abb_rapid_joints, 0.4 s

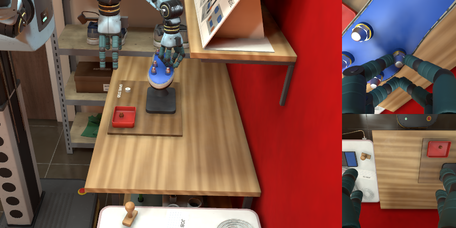R joints -18 137 32 128 -50 68 141, 359 -200 418, 0 0 -100, 0 100 0, 112, tips 19 -66 131, 19 66 131, -19 66 131, -19 -66 131. L joints 91 25 -107 74 -84 68 85, 562 111 234, 6 -8 -100, 80 60 0, 11, tips 19 13 130, 19 -13 131, -19 -5 128, -19 6 128. Torso joints 813. Base. Camera 496 -1264 940, 4 82 -57, 100 -2 5
T_ROB_R: MoveAbsJ [-17.9,136.9,31.9,128.3,-50.1,68.4,141.3], vmax, fine, tool0;
T_ROB_R: g_MoveTo 111.7;
T_ROB_R: Set_thumb [18.6,-65.8,131.2];
T_ROB_R: Set_index [18.6,65.7,131.2];
T_ROB_R: Set_middle [-18.6,65.7,131.2];
T_ROB_R: Set_ring [-18.6,-65.7,131.2];
T_ROB_L: MoveAbsJ [90.5,25.2,-106.9,74.1,-84.4,68.5,84.6], vmax, fine, tool0;
T_ROB_L: g_MoveTo 10.5;
T_ROB_L: Set_thumb [18.6,13.2,130.1];
T_ROB_L: Set_index [18.6,-13.5,131.0];
T_ROB_L: Set_middle [-18.6,-4.6,127.7];
T_ROB_L: Set_ring [-18.6,5.9,127.6];
Set_torso [813.1];
Set_base [0.0,0.0,0.0];

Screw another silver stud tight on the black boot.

T_ROB_R: MoveAbsJ [-17.6,136.9,32.1,128.1,-49.8,68.8,141.2], vmax, fine, tool0;
T_ROB_L: MoveAbsJ [89.2,25.0,-104.3,72.8,-81.3,73.1,29.1], vmax, fine, tool0;
T_ROB_L: g_MoveTo 0.0;
T_ROB_L: Set_thumb [18.6,-5.2,121.5];
T_ROB_L: Set_index [18.6,14.7,115.3];
T_ROB_L: Set_middle [-18.6,13.7,116.5];
T_ROB_L: Set_ring [-18.6,-12.3,116.4];
Set_torso [810.5];
Set_base [-0.1,0.0,0.0];
